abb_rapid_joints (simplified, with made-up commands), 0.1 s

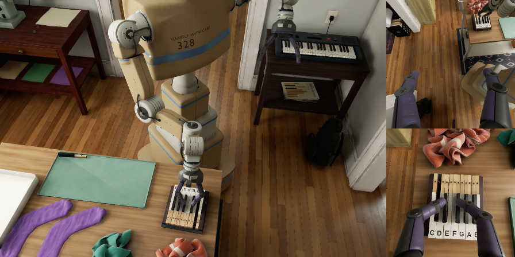R joints 25 4 -23 71 53 -74 105, 493 -333 74, 34 -34 -88, -73 -69 -2, 19, tips 0 -17 146, 0 18 146. L joints -13 132 26 143 -30 6 -143, 340 234 400, 42 -40 -82, -74 -67 -4, 126, tips 0 75 146, 0 -74 147. Torso joints 507. Base. Camera 946 -661 1149, -52 40 -76, 60 80 0
T_ROB_R: MoveAbsJ [25.4,4.3,-23.4,71.5,53.1,-74.4,104.9], v10, fine, tool0;
T_ROB_R: g_MoveTo 18.7;
T_ROB_R: Set_thumb [0.0,-17.4,145.5];
T_ROB_R: Set_index [0.0,17.8,146.1];
T_ROB_L: MoveAbsJ [-12.8,132.2,26.2,143.3,-29.7,6.4,-143.2], v10, fine, tool0;
T_ROB_L: g_MoveTo 126.1;
T_ROB_L: Set_thumb [0.0,74.6,146.0];
T_ROB_L: Set_index [0.0,-74.1,146.5];
Set_torso [507.5];
Set_base [0.0,0.0,0.0];

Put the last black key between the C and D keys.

T_ROB_R: MoveAbsJ [16.8,8.9,-16.3,87.8,50.1,-80.2,94.8], v800, fine, tool0;
T_ROB_R: g_MoveTo 18.5;
T_ROB_R: Set_thumb [0.0,-17.2,145.6];
T_ROB_R: Set_index [0.0,17.6,146.2];
T_ROB_L: MoveAbsJ [-12.8,132.2,26.2,143.4,-29.7,6.4,-143.1], v10, fine, tool0;
Set_base [0.1,0.1,0.0];
